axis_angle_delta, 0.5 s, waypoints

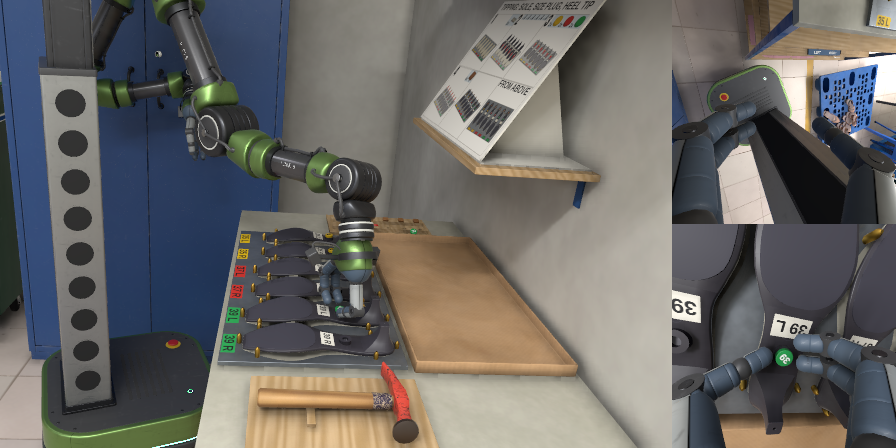R 277 -753 829, -9 22 -97, 1 98 22, 20, tips 0 -19 130, 12 17 131, -12 18 131. L 197 26 932, -3 -42 -91, -43 -81 39, 58, tips 0 39 146, 12 -37 147, -12 -37 147. Base. Camera -158 -1576 1321, 43 84 -33, 90 -42 9

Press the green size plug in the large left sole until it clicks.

right position: 0.0 0.0 0.9; thumb: 0.0 0.0 0.0; index: 0.0 0.1 0.0; middle: 0.0 0.0 0.0
left position: 0.0 0.0 0.0; rotation: -0.91 0.40 0.01 0.1; gripper: 5.8; thumb: 0.0 0.0 0.0; index: 0.0 -0.1 0.0; middle: 0.0 0.0 0.0
base: 0.0 0.0 0.0
